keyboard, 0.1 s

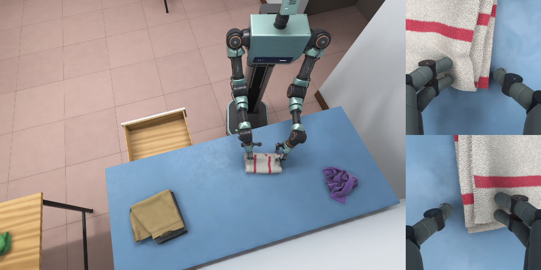R 276 1460 504, 26 95 -16, -9 -15 -99, 50, tips 0 -34 145, 12 33 146, -12 33 146. L 454 1457 490, -28 95 -14, 0 15 99, 49, tips 0 34 145, 12 -33 146, -12 -32 146. Base. Camera 2301, -3 91 40, 100 4 0

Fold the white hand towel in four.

R> w1 L> f1 w4
